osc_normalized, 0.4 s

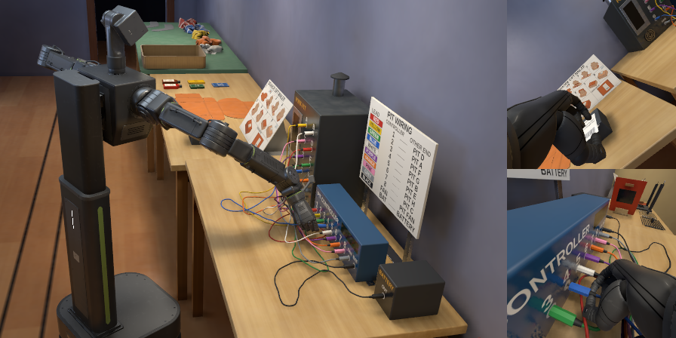R 360 -728 37, 49 -16 -86, -51 -85 -13, 0, tips 13 32 90, 16 46 91, 5 38 53, -9 36 47, -18 35 43. L 398 299 162, 30 -17 -94, -81 47 -35, 13, tips 14 -21 90, 14 -58 91, 5 -36 62, -8 -34 56, -18 -33 50. Base. Camera -935 -1723 994, 64 65 -42, 73 -68 5

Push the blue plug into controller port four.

[0.002, 0.003, 0.000, 0.041, -0.025, 0.012, 0.99, 0.000, 0.000, 0.000, 0.000, 0.000, 0.000, 0.000, 0.000, 0.000, 0.000, 0.000, 0.000, 0.000, 0.000, 0.000, 0.000, 0.000, 0.000, 0.000, 0.000, 0.000, 0.66, 0.000, 0.000, 0.000, 0.000, 0.000, 0.000, 0.000, 0.000, 0.000, 0.000, 0.000, 0.000, 0.000, 0.000, 0.000, 0.000, 0.000, 0.000]
